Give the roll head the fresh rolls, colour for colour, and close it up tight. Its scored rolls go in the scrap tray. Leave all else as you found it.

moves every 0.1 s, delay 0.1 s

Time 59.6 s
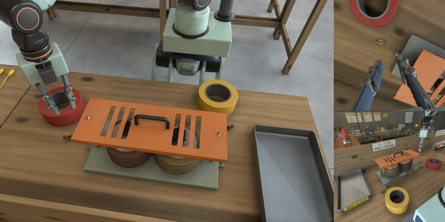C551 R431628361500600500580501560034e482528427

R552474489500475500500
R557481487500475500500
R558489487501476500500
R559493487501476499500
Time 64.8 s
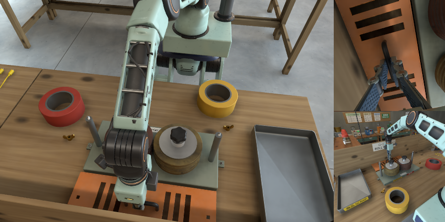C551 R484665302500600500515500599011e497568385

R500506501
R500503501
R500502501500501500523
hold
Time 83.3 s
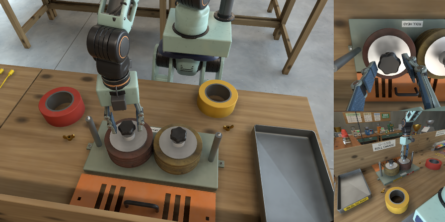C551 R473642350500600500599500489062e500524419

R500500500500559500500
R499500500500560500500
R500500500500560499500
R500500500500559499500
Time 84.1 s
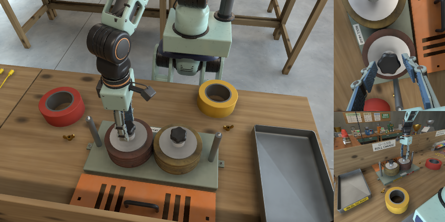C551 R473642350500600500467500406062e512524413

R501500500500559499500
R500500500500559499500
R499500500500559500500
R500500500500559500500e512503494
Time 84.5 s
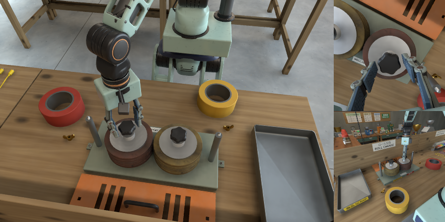C551 R473642350500600500406500467062e518525410

R501500500500555500500
R500500500500535500500
R500500500500513500474
hold
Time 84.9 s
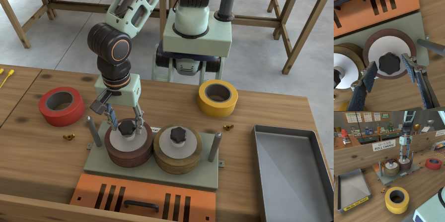C551 R473641350500600500402500520060e522526408

hold
hold
hold
hold
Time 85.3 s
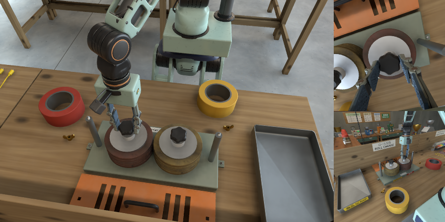C551 R473641350500600500402500520047e522526408

hold
hold
R500500500500475500500
R500500500500450500500
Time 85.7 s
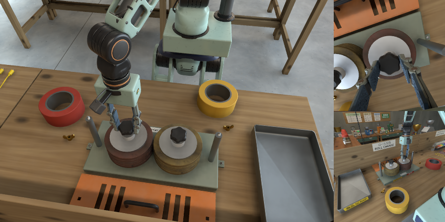C551 R473641350500600500400500506047e520526409

R500500500500441501500
R500500500500441501500
R500500500500440501500
R500500500500440501500
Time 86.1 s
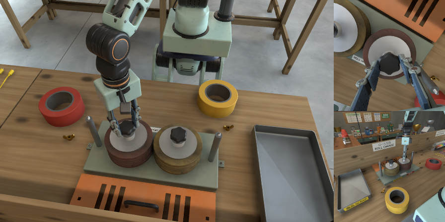C551 R473641350501600500433501426047e514524412

R500500500500441501500
R500500500499440501500
R500500500499440501500
R500500500499440501500
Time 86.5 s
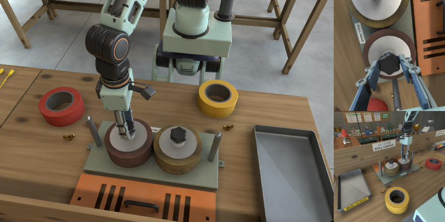C551 R473641350501600501516501401047e508524415

R500500500499440501500
R500500500499440501500
R500500500499440501500
R500500500499441501500
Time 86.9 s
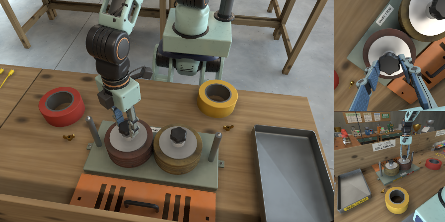C551 R473641350500600501587500451047e503524417

R500500500499440500500
R500500500499441500500
R500500500499440500500e483501510
R500500500499440500500
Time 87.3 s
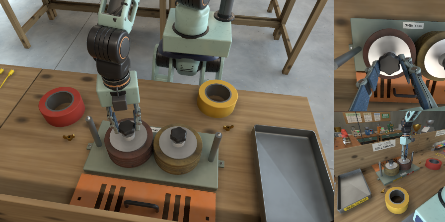C551 R473641350500600501593500537047e497524420

R500500500499440500500
R500500500499441500500
R500500500499440500500
R500500500499441500500
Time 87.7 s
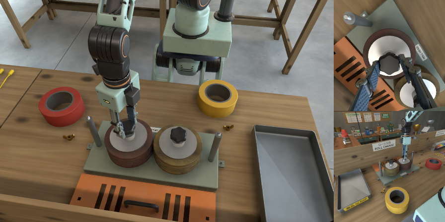C551 R473641350500600501528499596047e490526423

R500500500499441500500
R500500500500441500500
R500500501500441500500
R500500501500445500500
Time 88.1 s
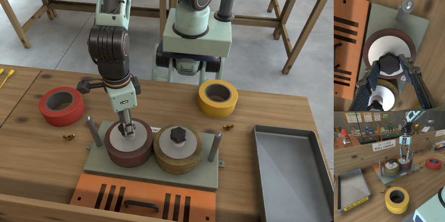C551 R473641350500600500444500583047e483528426

R499500501500465500500
R500499500500487500500
R500498500500498500500
R500497500
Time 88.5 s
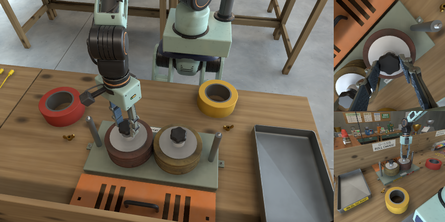C551 R473641350500600500421500561047e481529427

R500495500
R500494500
hold
hold
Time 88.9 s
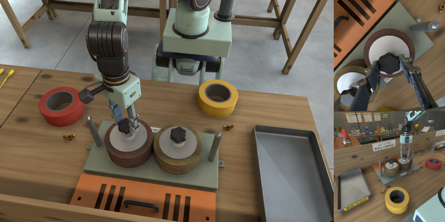C551 R473639350500600500421500561047e481528428

hold
R500491501
R501482503
R502481509
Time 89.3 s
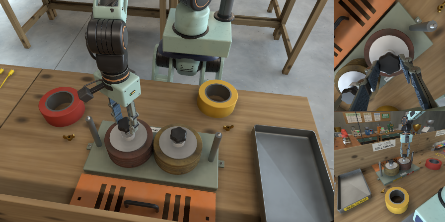C551 R473635351500600500421500561047e483526429

R503488517500501500500
R505501529
R507514539500502500500
R509523546501503499500
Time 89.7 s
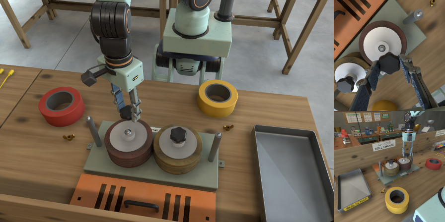C551 R475635362499600499422500563047e487520438

R510528549501503499500
R509536546501503500500e502494514
R507541540500503500500
R506546532500503500500
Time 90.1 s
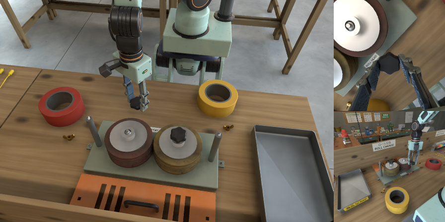C551 R479650382500600500425500566047e488518443

R504547523
R503542512501501500500
R501534506501501500500
R501523503
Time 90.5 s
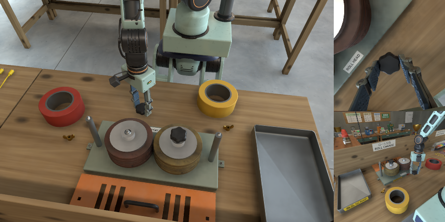C551 R481668389500600500427500568047e482524435

R501515501
R500511500
R499509500
hold
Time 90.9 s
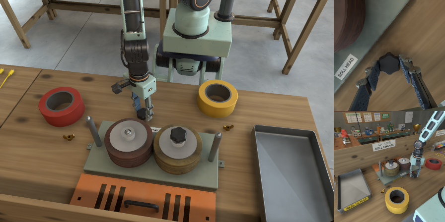C551 R481674389500600500427500568047e481527431

R500502500500501500515
hold
hold
hold
